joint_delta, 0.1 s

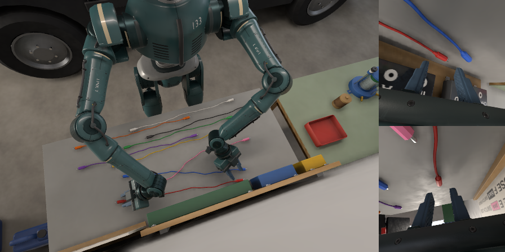R joints 81 24 -124 65 -112 87 -36, 524 -348 851, -3 -70 -71, 100 -4 0, 29. L joints 87 11 -132 85 -137 70 -50, 559 135 852, 62 34 -70, -47 88 2, 46. Torso joints 460. Base. Camera 639 -160 1760, -36 17 -92, 31 95 5

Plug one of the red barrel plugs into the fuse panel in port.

R495498501489504499501497 L500500500501500500500500
